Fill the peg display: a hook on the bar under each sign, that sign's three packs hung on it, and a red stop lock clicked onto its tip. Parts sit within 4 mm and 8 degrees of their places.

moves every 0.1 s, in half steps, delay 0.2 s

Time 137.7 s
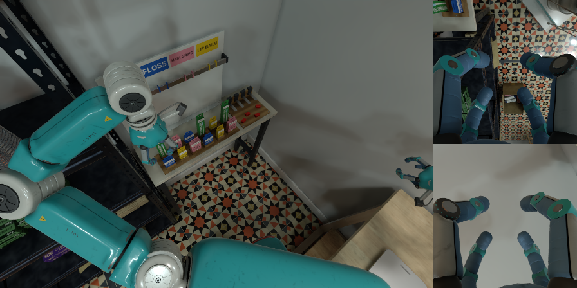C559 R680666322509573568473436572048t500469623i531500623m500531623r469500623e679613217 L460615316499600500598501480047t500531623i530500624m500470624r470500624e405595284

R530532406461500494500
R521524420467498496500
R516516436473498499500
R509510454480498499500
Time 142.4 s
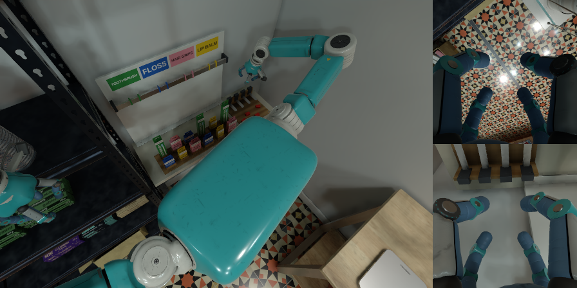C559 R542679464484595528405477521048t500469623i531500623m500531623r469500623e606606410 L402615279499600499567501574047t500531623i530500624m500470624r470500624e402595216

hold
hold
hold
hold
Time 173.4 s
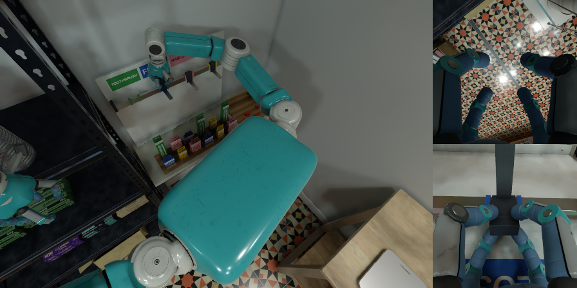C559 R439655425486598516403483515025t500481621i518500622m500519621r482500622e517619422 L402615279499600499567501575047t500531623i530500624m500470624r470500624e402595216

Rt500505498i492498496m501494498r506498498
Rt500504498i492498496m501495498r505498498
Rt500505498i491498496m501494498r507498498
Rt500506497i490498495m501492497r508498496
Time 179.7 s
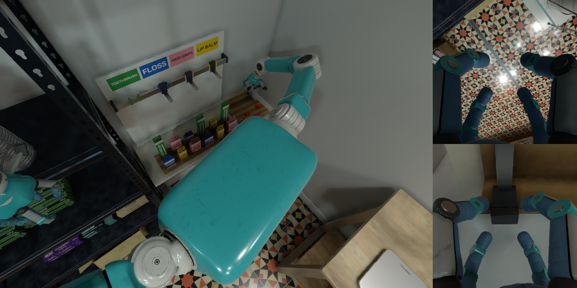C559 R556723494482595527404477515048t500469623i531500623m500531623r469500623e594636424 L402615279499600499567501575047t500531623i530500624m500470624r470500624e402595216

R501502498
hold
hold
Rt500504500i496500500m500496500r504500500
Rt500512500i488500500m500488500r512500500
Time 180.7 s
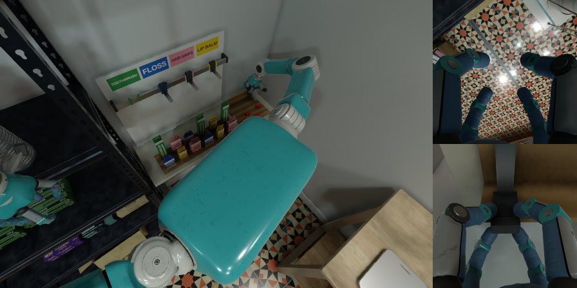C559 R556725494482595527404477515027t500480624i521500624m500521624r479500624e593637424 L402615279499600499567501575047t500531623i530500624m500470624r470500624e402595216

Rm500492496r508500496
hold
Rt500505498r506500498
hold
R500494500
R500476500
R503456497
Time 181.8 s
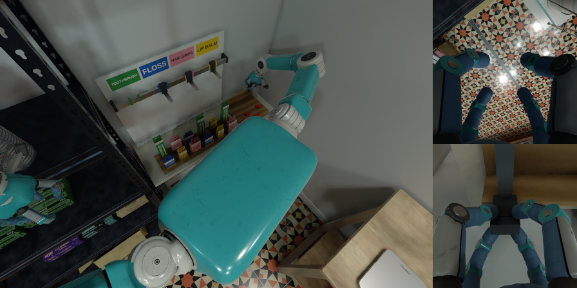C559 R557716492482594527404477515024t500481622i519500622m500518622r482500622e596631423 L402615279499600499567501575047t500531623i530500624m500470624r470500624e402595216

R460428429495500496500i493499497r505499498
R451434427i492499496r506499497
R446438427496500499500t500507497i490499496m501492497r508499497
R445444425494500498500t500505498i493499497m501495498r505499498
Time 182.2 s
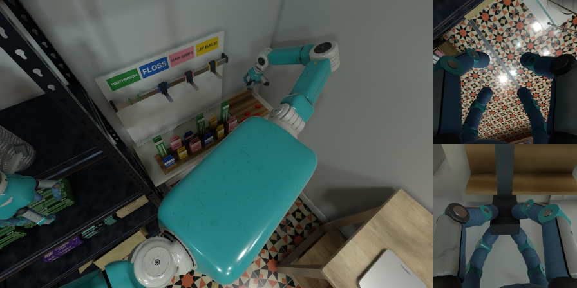C559 R550700478483595525403479515024t500481622i519500622m500518622r482500622e602618418 L402615279499600499567501575047t500531623i530500624m500470624r470500624e402595216

R441448424495500496500i493499497m501495498r505499498
R439450422495500496500i493499497m501495498r505499498
R438454421495500496500i493499497m501495498r505499498
R438460421i493499497m501495498r505499498
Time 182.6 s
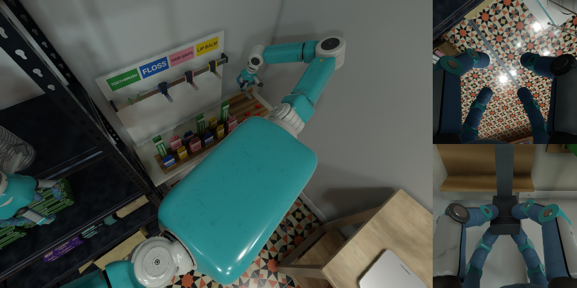C559 R535688459485597522403482516024t500481622i519500622m500518622r482500622e603612415 L402615279499600499567501575047t500531623i530500624m500470624r470500624e402595216

R436462420497500497500i492499497m501495498r505499498
R435464421497500497500i492499497m501495498r505499498e465514528
R432466422497500497500i492499497m501495498r505499498e454520535
R431466423i492499496m501495498r505499498
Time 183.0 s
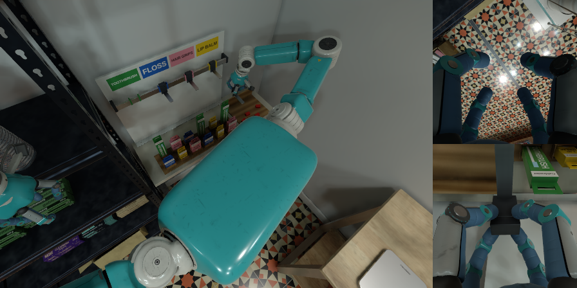C559 R521680442487597519403484517024t500481622i519500622m500518622r482500622e598614419 L402615279499600499567501575047t500531623i530500624m500470624r470500624e402595216

R430468425497500497500i492499496m501495498r505499498
R427466428i492499496m501495498r505499498
R421464433i492498496m501495498r505498498
R418462439t500505497i492498496m501495498r505498498
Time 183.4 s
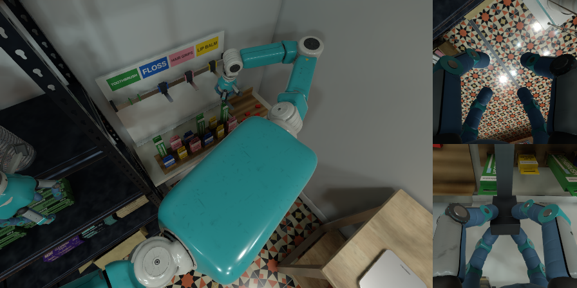C559 R507674427489598517402486517024t500481622i519500622m500518622r482500622e587619426 L402615279499600499567501575047t500531623i530500624m500470624r470500624e402595216

R415458446i492498496m501495498r505498498
R413454455i492498496m501495498r505498498
R408452467502498501500t500505498i492498497m501495498r505498498e389486500
R406450476i492498497m501495498r505498498
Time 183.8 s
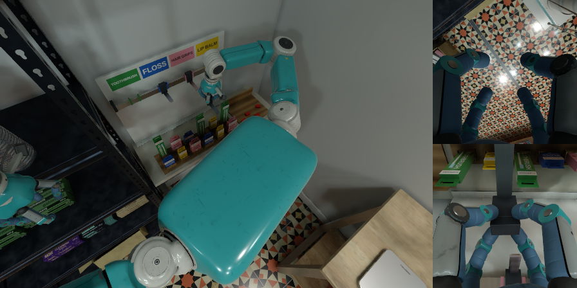C559 R489666414489598517402486517024t500481622i519500622m500518622r481500622e564623433 L402615279499600499567501575047t500531623i530500624m500470624r470500624e402595216

R406450483502500501500i492498497m501495498r505498498
R402454487i492498496m501495498r505498498e408468477
R399458491503500503500i492498496m501495498r505498498e410458468
R397462491i491498496m501494498r506498498e414468463
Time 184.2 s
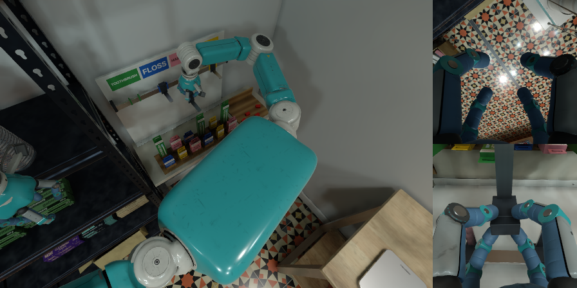C559 R468656410489598517402486517024t500481622i519500622m500518622r481500622e540620431 L402615279499600499567501575047t500531623i530500624m500470624r470500624e402595216

R395470490t500506497i490498495m501493497r508498497
R395476490t500507496i489498494m501491496r509498496
R394480488t500508496i488498494m501491496r510498496
R393484486i488498494m501491496r509498496
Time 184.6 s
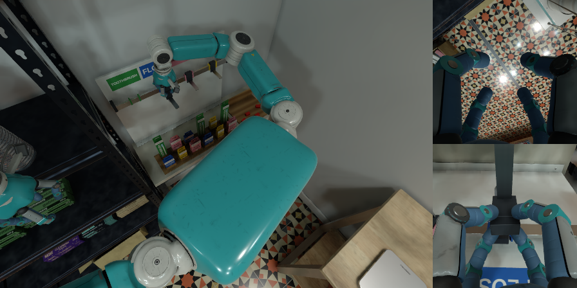C559 R445649408488598518402485516024t500482622i519500622m500518622r482500622e520613423 L402615279499600499567501575047t500531623i530500624m500470624r470500624e402595216

R397490484t500507497i488498494m501491496r509498496
R405494484i488498494m501491496r509498496
R425496488i488498494m501491497r509498496
R451496491i488498494m501491497r509498496
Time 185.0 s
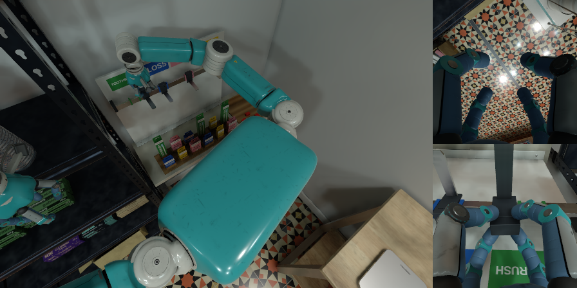C559 R422647405488598518402486516023t500482621i519500622m500518621r482500621e500611407 L402615279499600499567501575047t500531623i530500624m500470624r470500624e402595216

R477498497t500506498i490498495m501494498r507498497
Rt500504498i492498496m501496498r505498498
R500496500i492498496m501496498r505498498
Rt500505498i492498496m501496498r505498498
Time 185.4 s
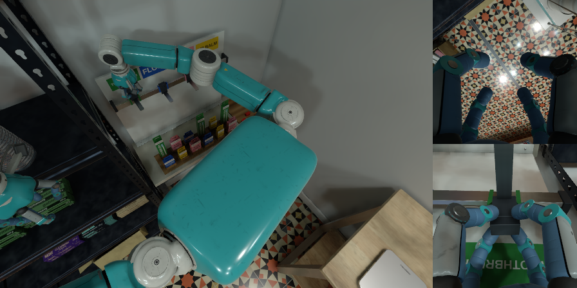C559 R413647403488598518402485516023t500482622i519500622m500518622r482500622e490610393 L402615279499600499567501575047t500531623i530500624m500470624r470500624e402595216

Ri492498496m501496498r505498498
R503498500i492498496m501496498r505498498
R501510506497500500500i492498496m501496499r505498498
R497522510493500502500i492498496m501496499r505498498
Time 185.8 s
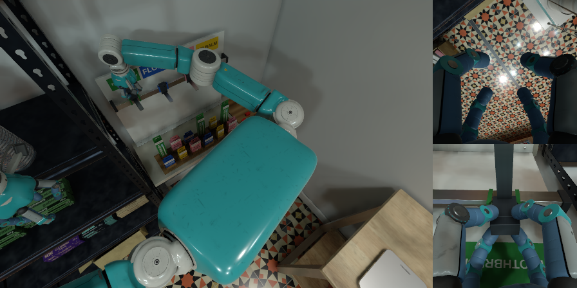C559 R413647403488598518403485516024t500482622i519500622m500519621r481500622e490610393 L402615279499600499567501575047t500531623i530500624m500470624r470500624e402595216

R495526509494500501500i492498497m501496499r505498498
R498524506497500500500i492498497m501495498r505498498
R499522502i492498497m501495498r505498498
R500520500i492498497m501495498r505498498
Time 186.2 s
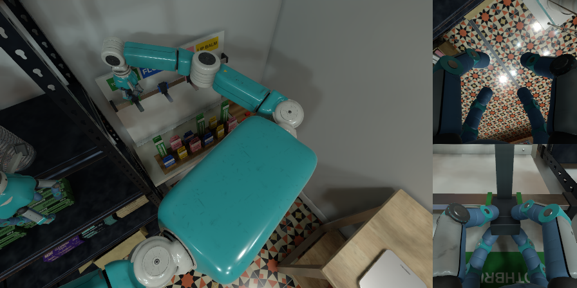C559 R412652405487598515403485517024t500482622i518500621m500519622r481500622e490613394 L402615279499600499567501575047t500531623i530500624m500470624r470500624e402595216

R501522498i492498497m501494498r505498498
R501520498i493498497m501494498r505498498
Ri493498497m501494498r506498498
Ri493498497m501494498r506498498
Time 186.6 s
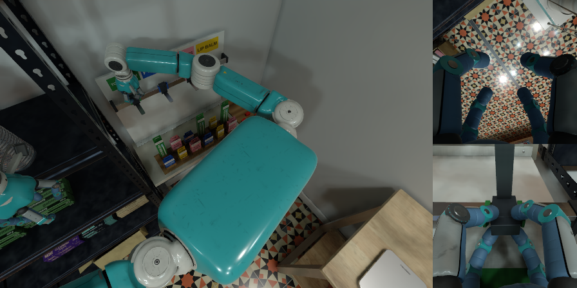C559 R412657405487598515403485517024t500482622i518500622m500519622r481500622e490617396 L402615279499600499567501575047t500531623i530500624m500470624r470500624e402595216

Ri491498496m501493497r507498497
Ri493498497m501494498r506498498
Rt500503499i495499498m501496499r504499499
R503498500t500501499i498500499m500499499r501500499
Rt500499500i501500500m500501500r499500500
R503496500t500498500i502500500m500502500r498500500
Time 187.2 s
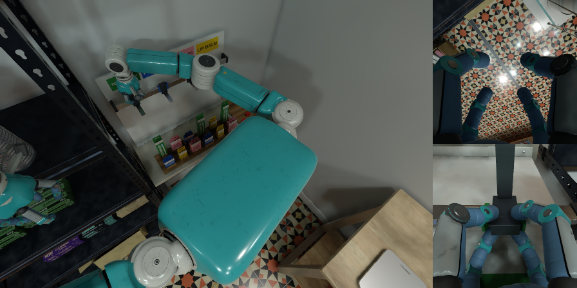C559 R412658405487598515403485517024t500482622i518500622m500519622r481500622e490617396 L402615279499600499567501575047t500531623i530500624m500470624r470500624e402595216

R503496500t500497500i504500500m500503500r497500500
Rt500496500i505500500m500504500r496500500
Rt500494501i506500501m500506501r494500501
Rt500495501i505500501
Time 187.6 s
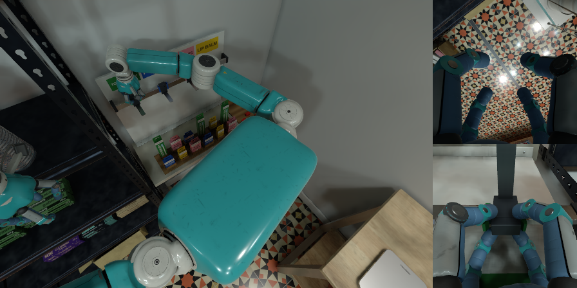C559 R412658406487598515403485517029t500480622i520500622m500522622r479500622e490617396 L402615279499600499567501575047t500531623i530500624m500470624r470500624e402595216

R503494500t500496501
R504484498i502500501
R504472495r499500500
R507466488
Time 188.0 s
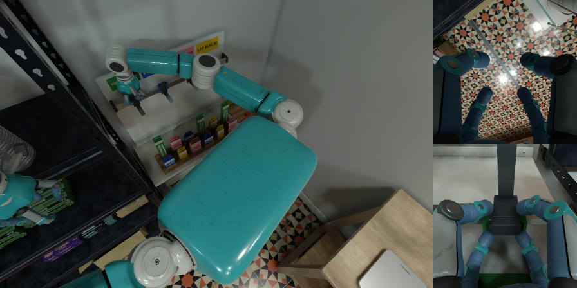C559 R412657406487598515403485517040t500474623i526500622m500527623r474500623e490617396 L402615279499600499567501575047t500531623i530500624m500470624r470500624e402595216

R512464482i501500500
R515472479e512480510
R515482481
R509490489
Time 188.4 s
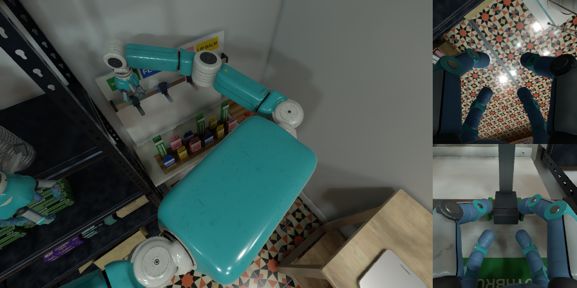C559 R414650403487598515403484517041t500473623i527500623m500527623r473500623e492612397 L402615279499600499567501575047t500531623i530500624m500470624r470500624e402595216

R504496495
hold
hold
hold
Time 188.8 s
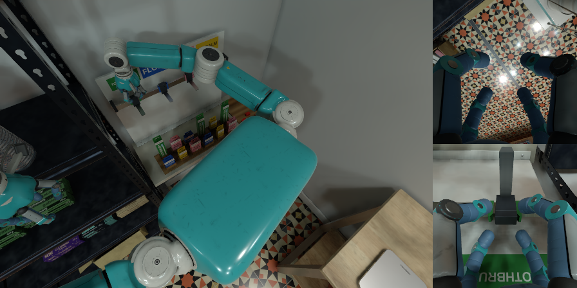C559 R415649401487598515403485517041t500473623i528500623m500527623r473500623e492612398 L402615279499600499567501575047t500531623i530500624m500470624r470500624e402595216

hold
B496501500
L503498500 B484501500
B469500502
B456499509
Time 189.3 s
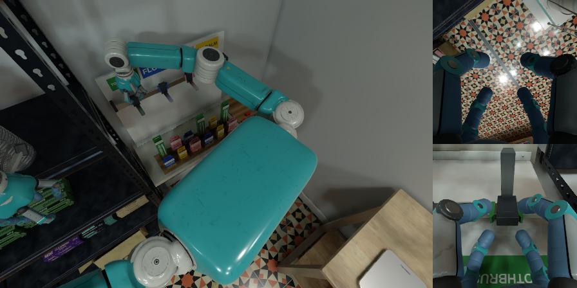C559 R416650402487598514403485517041t500473623i528500623m500527623r473500623e493612398 L402615279499600499567501574047t500531623i530500624m500470624r470500624e403595215

B450498509
B451498508
B458498507
B470498506
